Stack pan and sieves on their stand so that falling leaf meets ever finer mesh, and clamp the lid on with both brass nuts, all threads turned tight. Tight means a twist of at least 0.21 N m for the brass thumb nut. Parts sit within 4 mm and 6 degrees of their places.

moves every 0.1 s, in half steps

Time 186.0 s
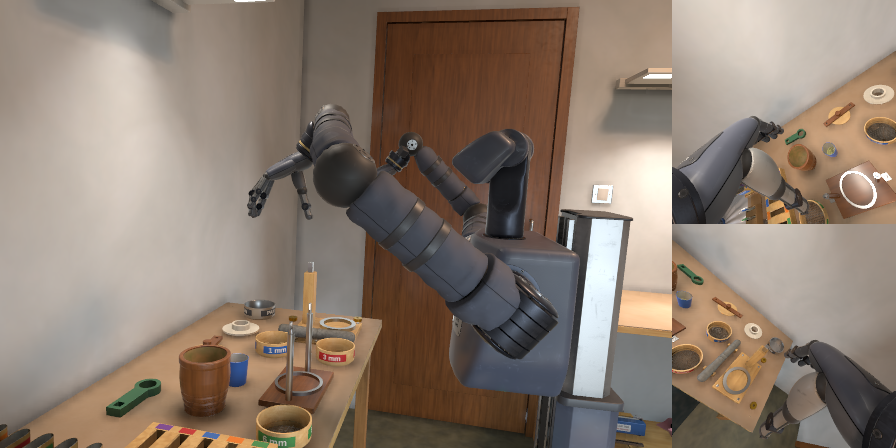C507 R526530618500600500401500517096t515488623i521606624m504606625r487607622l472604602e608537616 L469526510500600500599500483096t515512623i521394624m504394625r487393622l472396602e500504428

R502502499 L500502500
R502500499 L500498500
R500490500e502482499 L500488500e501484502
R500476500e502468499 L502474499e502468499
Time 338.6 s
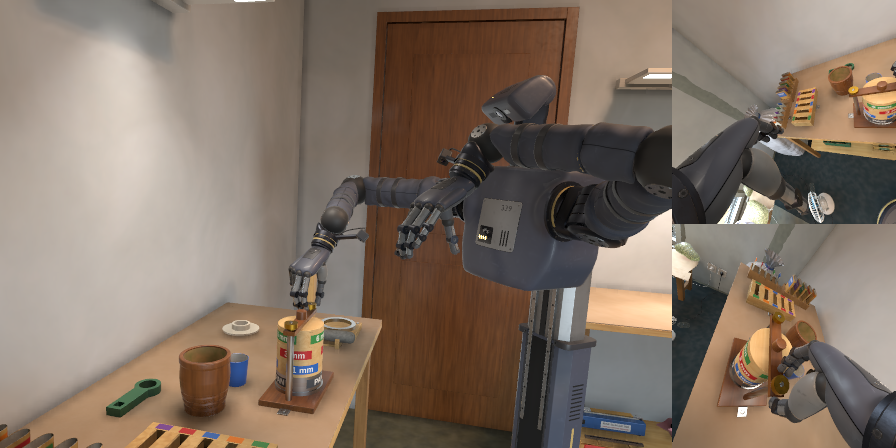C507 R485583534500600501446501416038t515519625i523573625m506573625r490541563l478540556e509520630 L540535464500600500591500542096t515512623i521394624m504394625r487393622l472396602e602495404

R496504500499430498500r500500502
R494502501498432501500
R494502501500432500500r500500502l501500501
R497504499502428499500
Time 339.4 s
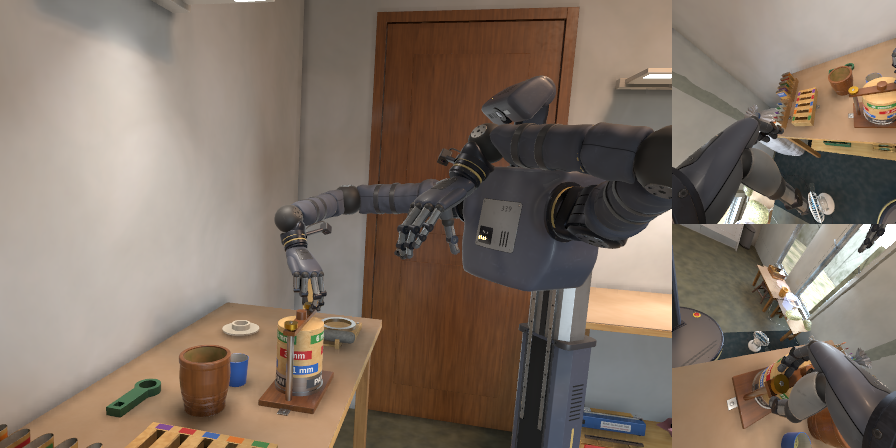C507 R485583535500600500550500414038t515520624i523573625m506573625r490540566l478539559e504527620 L540535465500600500591500542096t515512623i521394624m504394625r487393622l472396602e602495404

R496504498500392500500
R496504498500400500500
R496504498501416502500e482484448
R496502498501442502500
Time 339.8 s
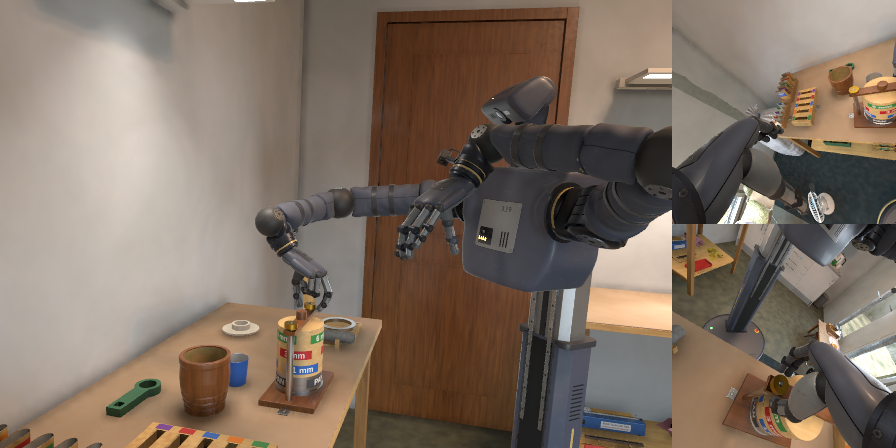C507 R485583534500600499597500475038t515520624i523573625m506573625r490540566l478539559e497528603 L540535464500600500591500542096t515512623i521394624m504394625r487393622l472396602e602495404

R495502499501474502500
R496504500
hold
R495504499502500499500
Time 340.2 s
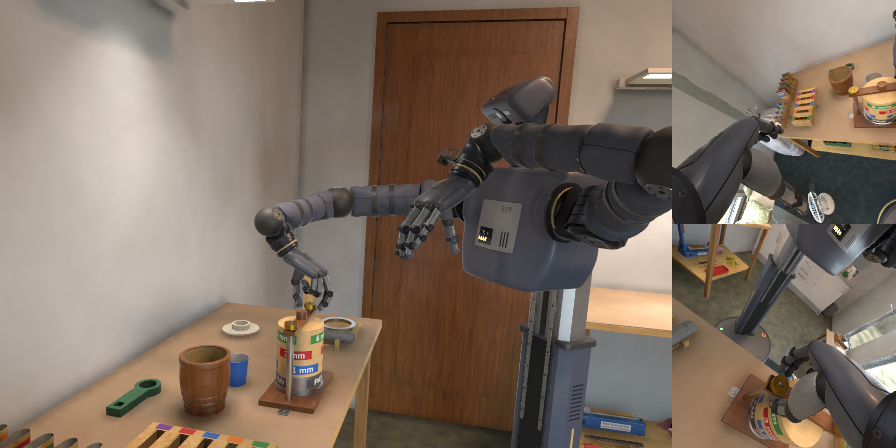C507 R485583535500600500598500482038t515520624i523573625m506573625r490540566l478539559e497528600 L540535465500600500591500542096t515512623i521394624m504394625r487393622l472396602e602495404

hold
hold
R498504497500502500500t500508500i501494501m500492500
R497504499500504500500t500512500i501489501m500488500
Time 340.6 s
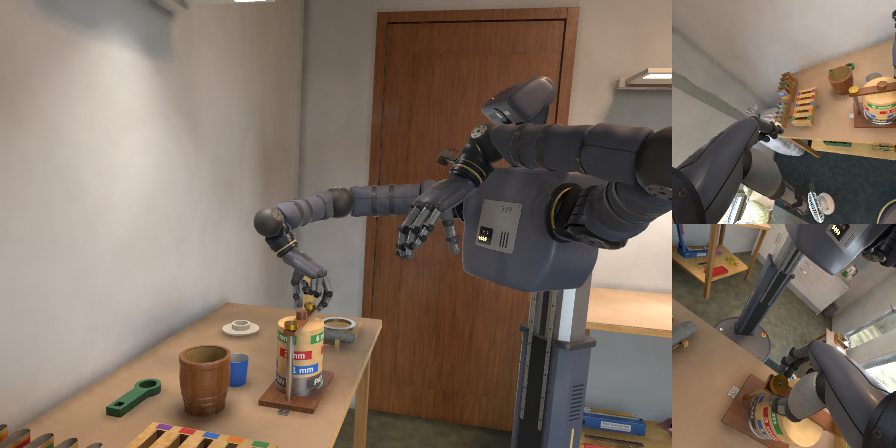C507 R485583534500600500598500481031t515524624i524570626m506569626r490540566l478539559e497528599 L540535464500600500591500542096t515512623i521394624m504394625r487393622l472396602e602495404

R496504500500512500500t500512500i500489500m500489500
R496504498500526500500t500503499i499499499m500499499
R496504498500556500500t502514495i499497497m499495496r500501498l501501498
R497504499500582500500t504525490i498491496m499490494r500500497e529486595
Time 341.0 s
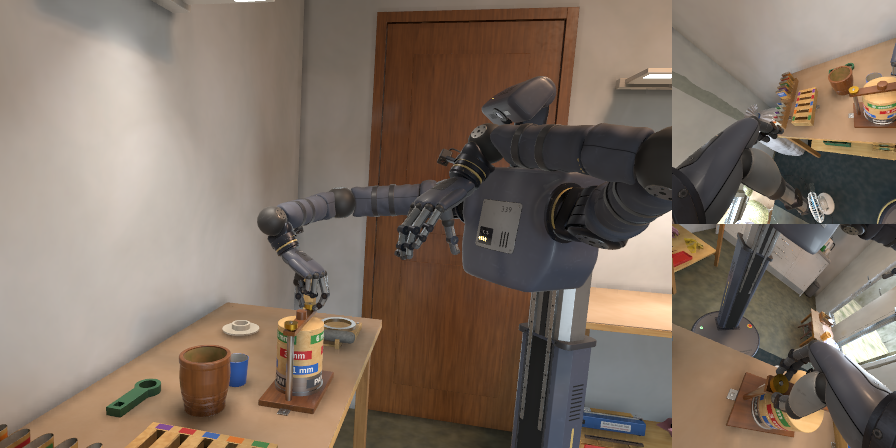C507 R484584534500600500587500451023t514528624i524566625m506565624r490540565l479539558e498528605 L540535464500600500591500542096t515512623i521394624m504394625r487393622l472396602e603495404

R497502499500594500500t504522492i499491497m499492496l501500497
R497500499500596500500t504524492i498489497m500491496r500500497l500500498
R499500498498596501500t504526490i498487496m500489495r500500497l500500498
R499500498498596501500t504527490i498486496m500488495r500500497l500500498e545478583
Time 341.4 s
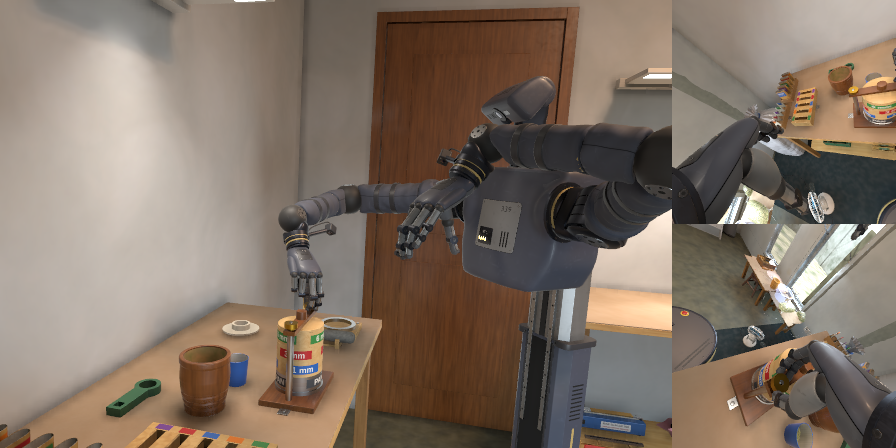C507 R484584535500600501532501405021t514529623i524566625m506564624r490540562l479540556e505526622 L540535464500600500591500542096t515512623i521394624m504394625r487393622l472396602e602495404

R499500498497588499500t504530489i498484496m500486495r500500497l501501498
R498500497497578499500l501501498
R498502497500572500500t505530488r500501497l500501498
R498502497500570500500
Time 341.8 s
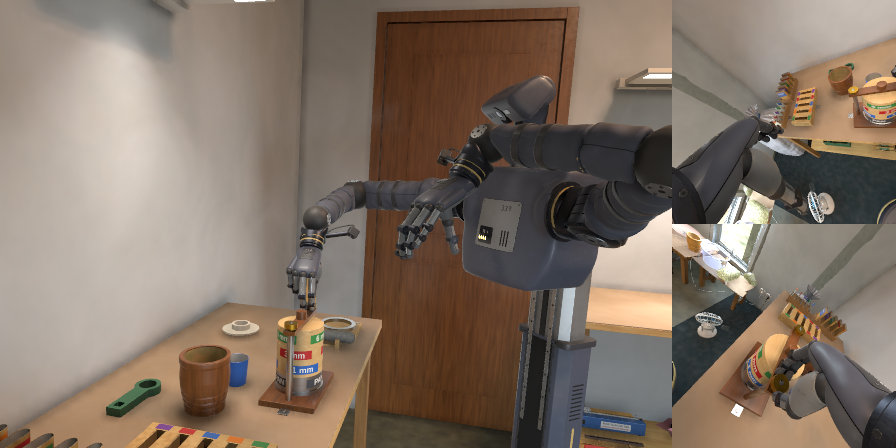C507 R485584535500600500474500404021t513529624i524565625m507564625r491541558l479541553e510523631 L540535465500600500591500542096t515512623i521394624m504394625r487393622l472396602e602495404

R498502497500570500500
R498502497501574502500t506530488i497485495r499501498l500501498
R498502497501578502500
R497502495500584500500
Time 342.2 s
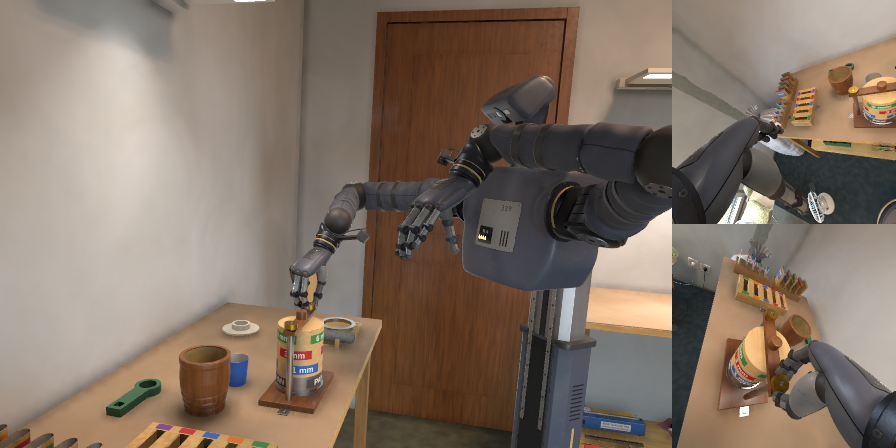C507 R485584535500600500431500428021t513529624i524565625m507564625r490541557l478541551e510524630 L540535465500600500591500542096t515512623i521394624m504394625r487393622l472396602e602495404

R497502495502592499500t507530488r500502499
R495502496503596501500e464508436
R495502496503596501500
R497502495503590501500
